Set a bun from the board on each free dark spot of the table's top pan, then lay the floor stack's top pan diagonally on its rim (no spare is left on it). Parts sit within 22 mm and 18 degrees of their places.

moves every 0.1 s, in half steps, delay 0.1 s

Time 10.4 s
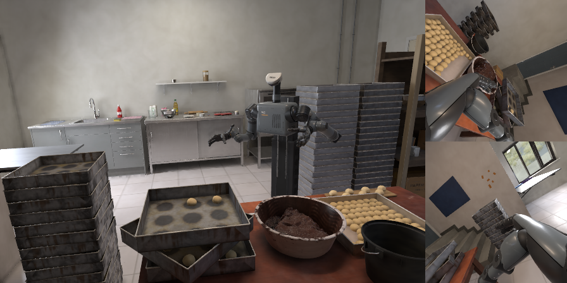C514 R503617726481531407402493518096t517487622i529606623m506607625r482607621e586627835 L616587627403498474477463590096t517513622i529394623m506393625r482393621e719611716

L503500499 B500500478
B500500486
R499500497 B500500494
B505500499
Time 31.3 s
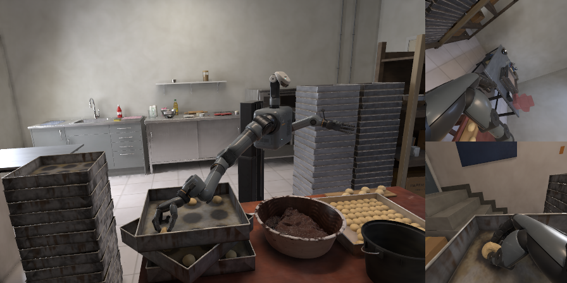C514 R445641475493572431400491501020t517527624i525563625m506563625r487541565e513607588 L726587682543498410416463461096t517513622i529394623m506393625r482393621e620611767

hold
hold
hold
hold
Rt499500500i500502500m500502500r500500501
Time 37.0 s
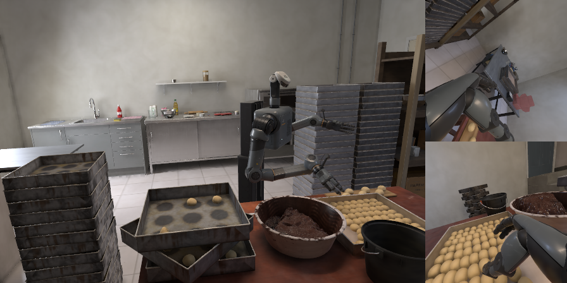C514 R664651572566565463459490409068t517504623i527589625m506589625r487541566e555640613 L726587682543498410416463461096t517513622i529394623m506393625r482393621e620610767

R544536593503482502500e526504488
R539538589502482504500e524504503
R537536586502482504500
R531530575502484504500
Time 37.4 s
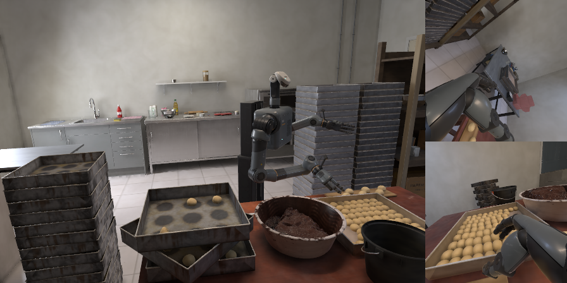C514 R673659592569567472471490405068t517504623i527589625m506589625r487541566e560641612 L726587682543498410416463461096t517513622i529394623m506393625r482393621e620611767

R524524564502488504500
R519518546502490501500
R513514532502492501500
R507508516
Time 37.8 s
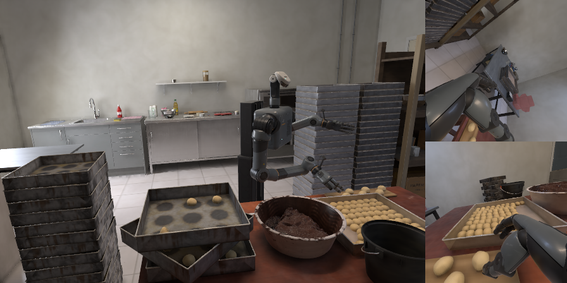C514 R678664605570568479480490403068t517504623i527589625m506589625r487541566e564641616 L726587682543498410416463461096t517513622i529394623m506393625r482393621e620611767

R501502505
hold
hold
R519518495
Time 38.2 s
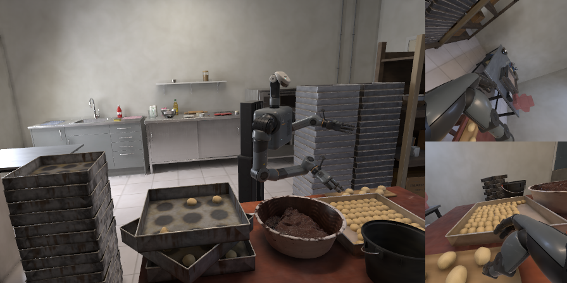C514 R679664606570569480481491402068t517504623i527589625m506589625r487541566e565641617 L726587682543498410416463461096t517513622i529394623m506393625r482393621e620611767

R537534490
R542540488501502498500
R538540488
R526534492
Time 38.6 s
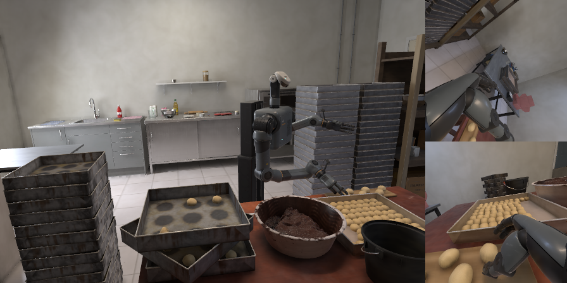C514 R686671604570568479480491402068t517504623i527589625m506589625r487541566e571641617 L726587682543498410416463461096t517513622i529394623m506393625r482393621e620611767

R515526495
R508514498
Re505500491
hold
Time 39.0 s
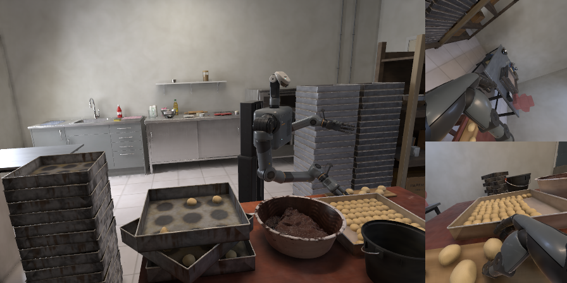C514 R689676603570568479480491402068t518505623i527589625m506589625r487541566e575641616 L726587682543498410416463461096t517513622i529394623m506393625r482393621e620611767

hold
R500496496499498502500t499504500i500498500m500497500
R501490494496496502500t499510500i499492500m500492500
Rt500513500i499488500m500488500
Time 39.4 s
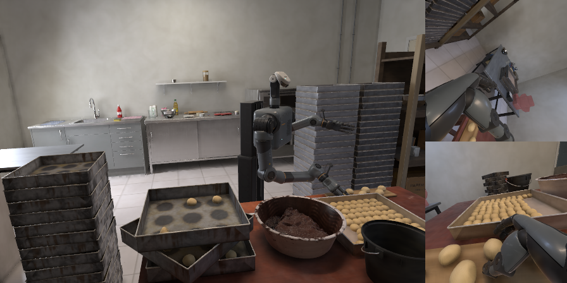C514 R689675603570569480481491402064t517507623i527588625m506587625r487541566e575641615 L726587682543498410416463461096t517513622i529394623m506393625r482393621e620611767

R500498500497498501500t500512500i499488500m500488500
R500500500497498501500t500504500i500498500m500497499
R500500500497498501500t501517497i499492499m500492498r500500498
R500502500497498501500t500501500i500496500m500497500r500500501
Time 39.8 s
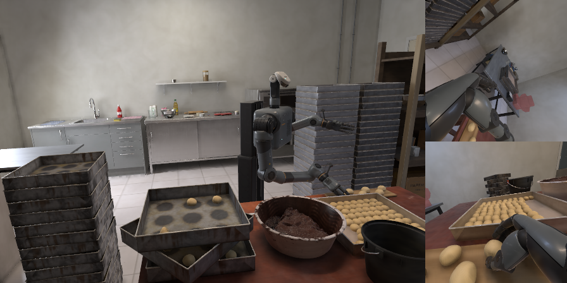C514 R689675603570568480483489402042t517518624i526577625m506576624r487541566e575641614 L726587682543498410416463461096t517513622i529394623m506393625r482393621e620611767

R500502500497498501500t500501500i500498500m500499500
R500502500497496501500t501512498i499493499m500492499r500500499
R500502500497496501500t502525493i499488497m500487496r500500497
R500502500497496501500t501521495m500488497
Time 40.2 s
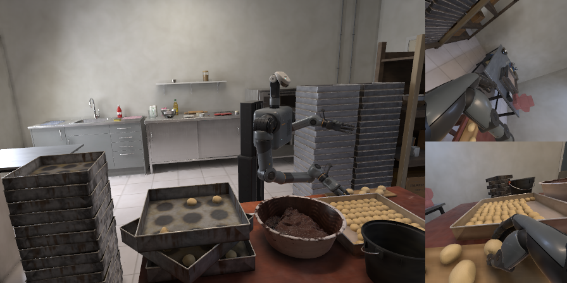C514 R689675603570568480485486402028t518526623i526570624m506571624r487541565e575641614 L726587682543498410416463461096t517513622i529394623m506393625r482393621e620611767

R500502500496496502500t500510498i499493499m500493499r500500497
R500500500495496501500t500502500i500497500m500496500r500500497
R500500500496496500500t500500501m500497500
R500496500t500500501i500498500r500500497
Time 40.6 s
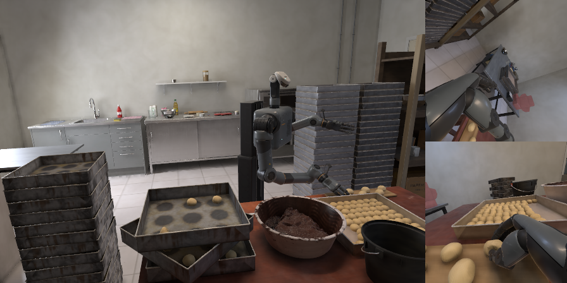C514 R689675603570568479487483402018t518532622i525566624m506567624r487541562e574641612 L726587682543498410416463461096t517513622i529394623m506393625r482393621e620611767

R500490500502502501500t499500500m500498500
R500478500504506500500r500501498
R500464500507506497500t500501500r500501501
R498452499509508496500i500499500r500500502
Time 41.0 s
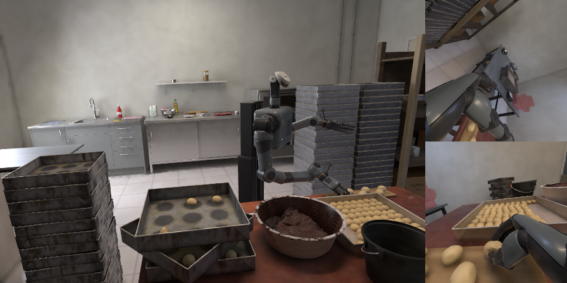C514 R689672603570569479486485402023t516528623i525566624m506568625r487541559e574641613 L726587682543498410416463461096t517513622i529394623m506393625r482393621e620611767

R498452499509510496500t500501500r500499503
R500470500r500499503
R500490500503502499500r500500503
Rr500500502
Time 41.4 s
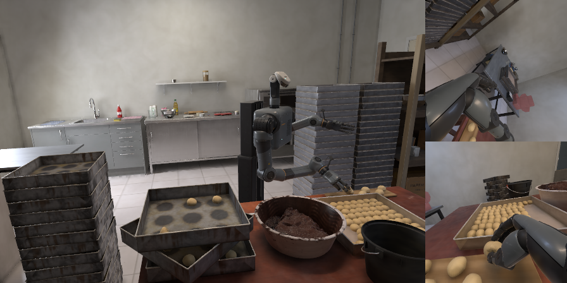C514 R689664603570568480481490402024t517526624i525566624m506567625r487540563e575641616 L726587682543498410416463461096t517513622i529394623m506393625r482393621e620611767

Rm500499500r500500502
R499498495t500501500
R492486471498504499500i500500501
R479472445498508499500e485500475
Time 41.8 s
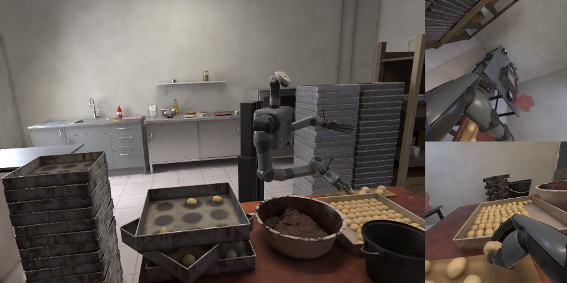C514 R689663602570568480481491402024t516526624i525566624m506567625r487541565e574641616 L726587682543498410416463461096t517513622i529394623m506393625r482393621e620611767

R471462424499510497500e479498457
R467456412499510497500t501503499i500499499m500498499e476498459
R464454410498512496500r500500501e473498467
R461454411498512496500m500498500e474496473
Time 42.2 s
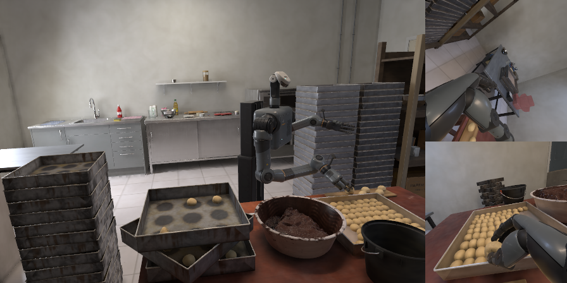C514 R683655585570567474473491404023t517526624i525565625m506567625r487541565e570641609 L726587682543498410416463461096t517513622i529394623m506393625r482393621e620610767

R461454411499512497500t500502500e475496475
R460456412497512498500e477494477
R457456413497512498500e477494477
R454456414499514497500e479494478
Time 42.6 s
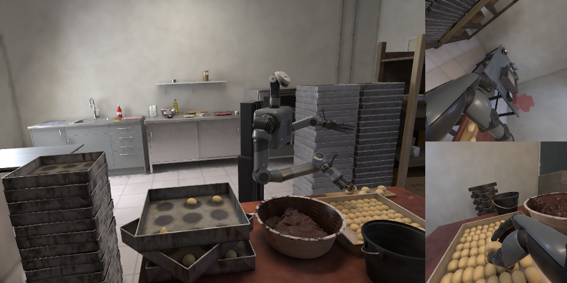C514 R674645565568565467465490407023t517527624i525565624m506567625r487541566e565640603 L726587682543498410416463461096t517513622i529394623m506393625r482393621e620610767

R451456416498514496500e479494478
R448456417497512498500e478492479
R445458417497512498500e476492481
R441458420498514499500e476490481
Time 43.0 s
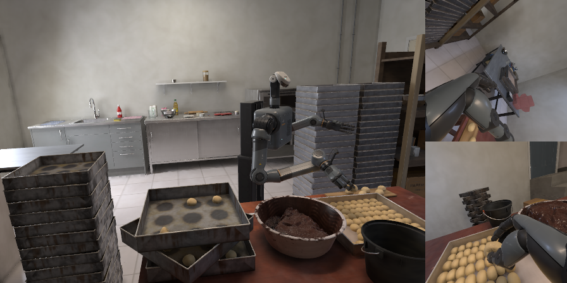C514 R663636546567563461457490411023t517527624i525565624m506567625r487541566e560638598 L726587682543498410416463461096t517513622i529394623m506393625r482393621e620611767

R439460423498514499500e475490483
R436460424497514498500e473490483
R432462428497512498500e471490487
R427462432499512497500e469488490
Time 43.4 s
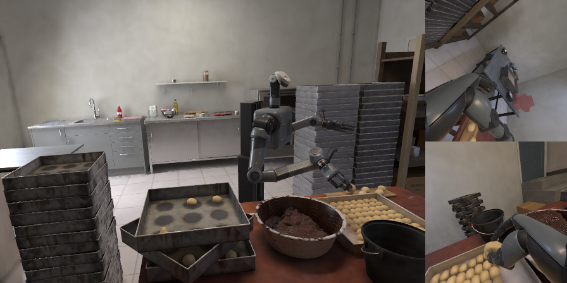C514 R650627529563562453448489415023t517527624i525565624m506567625r487541566e554636594 L726587682543498410416463461096t517513622i529394623m506393625r482393621e620610767

R422464436498514499500e466488494
R417468440498514499500e464488497
R416470446498512499500e460488501
R411470450498514499500e459486506
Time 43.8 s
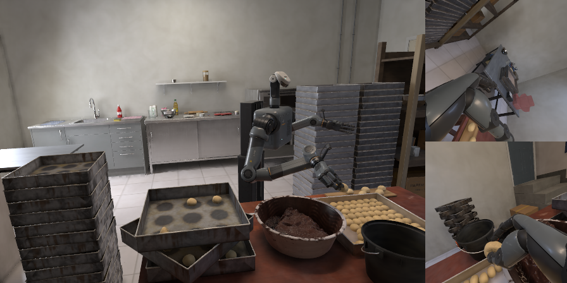C514 R633620515560561448440490420023t517527624i525565624m506567625r487541566e546633593 L726587682543498410416463461096t517513622i529394623m506393625r482393621e620610767

R409472454497514501500e460486511
R405476456497514501500e460486515
R402480461500514500500e459486517
R400480467500514500500e460486520
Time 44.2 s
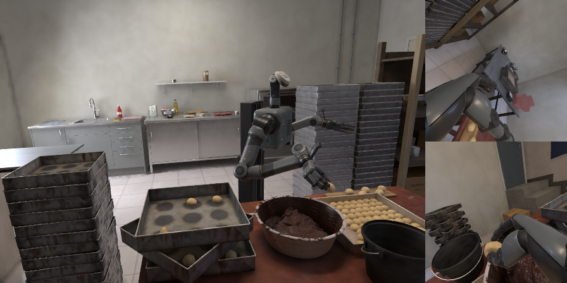C514 R615615506555560442434489426023t517527624i525565624m506567625r487541566e538630595 L726587682543498410416463461096t517513622i529394623m506393625r482393621e620610767

R399482474499514502500e461486525
R397484477499514502500e463486529
R395486480501514503500e465486535
R393490487502514501500e467486539
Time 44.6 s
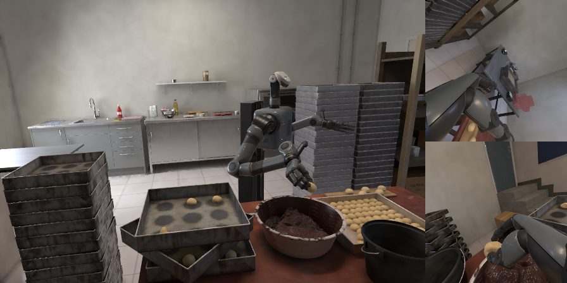C514 R590611498548561437426489433023t517527624i525565624m506567625r487541566e529627600 L726587682543498410416463461096t517513622i529394623m506393625r482393621e620611767

R395494492502514501500e467484543
R396496498501514503500e470484542
R395496499501514503500e473484544
R392498500502512501500e476484544
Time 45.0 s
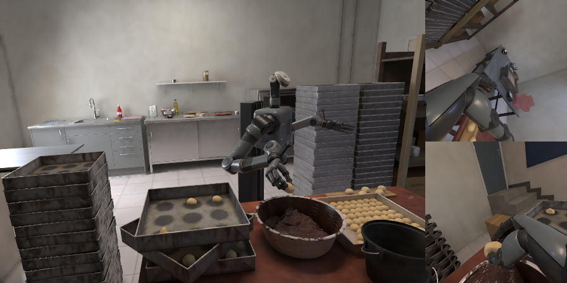C514 R567609497541562433420489441023t517527624i525565624m506567625r487541566e521624609 L726587682543498410416463461096t517513622i529394623m506393625r482393621e620610767

R391498502503512502500e477482542
R393500503503512502500e477480538
R395500504503512502500e479478534
R393500503504512505500e481478531
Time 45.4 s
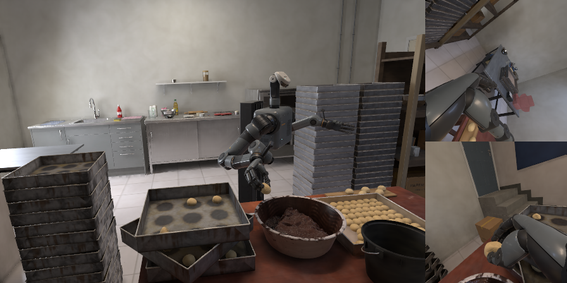C514 R543609497535564432416490447023t517527624i525565624m506567625r487541566e516620618 L726587682543498410416463461096t517513622i529394623m506393625r482393621e620611767

R395500504504512505500e482476526
R394500505503512502500e482476526
R393502507504512500500e482476522
R393502507505512503500e482474517
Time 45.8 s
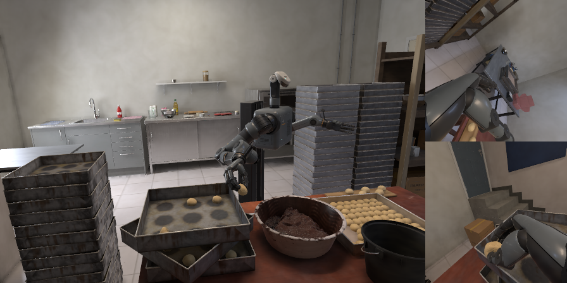C514 R520609498528567431412490454023t517527624i525565624m506567625r487541566e512614625 L726587682543498410416463461096t517513622i529394623m506393625r482393621e620611767

R393500507507510504500e489484510
R394500508505510503500e495492504
R394502508505510503500e503506495
R392504509507510504500e500500493
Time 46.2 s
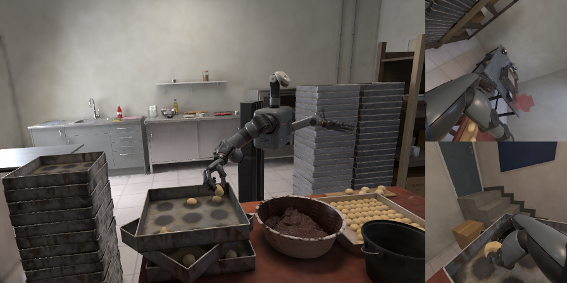C514 R496610499522570432409490460023t517527624i525565624m506567625r487541566e509611627 L726587682543498410416463461096t517513622i529394623m506393625r482393621e620610767

R393510510508510502500e490488494
R394512508506510501500e493494489
R396522509503510502500e503508480
R400534507503510502500
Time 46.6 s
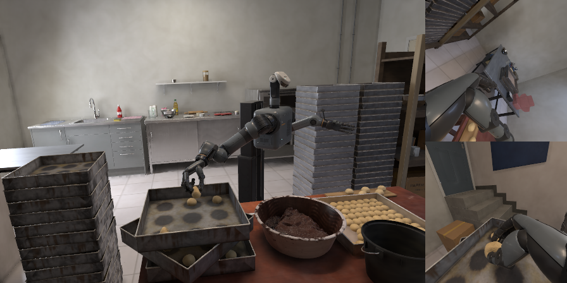C514 R475612501517574435407491465023t517527624i525565624m506567625r487541566e508610625 L726587682543498410416463461096t517513622i529394623m506393625r482393621e620611767

R406548508503510502500
R411556507503510502500
R416562507502510501500
R424566505502508501500
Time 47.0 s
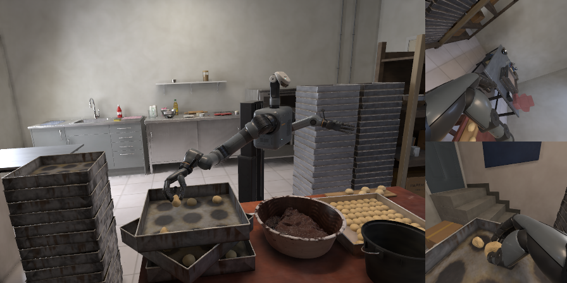C514 R452623503512576436404491472023t517527624i525565624m506567625r487541566e508610622 L726587682543498410416463461096t517513622i529394623m506393625r482393621e620611767

R441566504502506501500
R460562504
R480552502
R493538500
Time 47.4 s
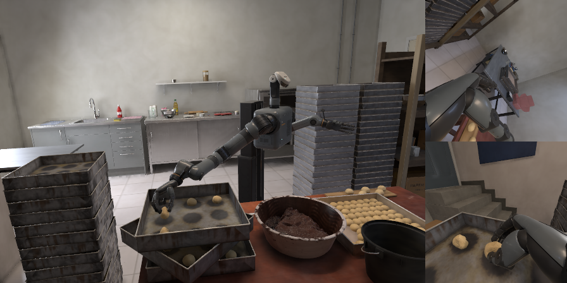C514 R440637504510576436404492475023t517527624i525565624m506567625r487541566e508611617 L726587682543498410416463461096t517513622i529394623m506393625r482393621e620611767

R500520500
R500508500502502501500
R500502500
hold
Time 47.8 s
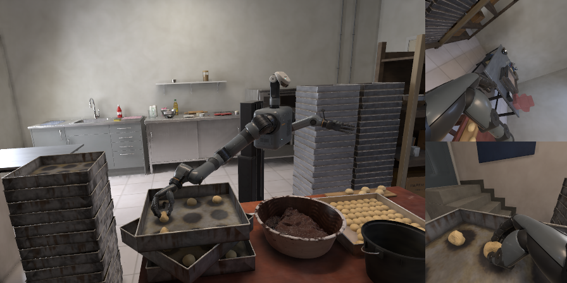C514 R440641504509577437403491475022t517527624i525565624m506567625r487541566e509612616 L726587682543498410416463461096t517513622i529394623m506393625r482393621e620611767

hold
Rt500496500i500505501m500504500
R500498500t500485500i501516501m500515500r500500501
Rt500479500i502522501m500521500
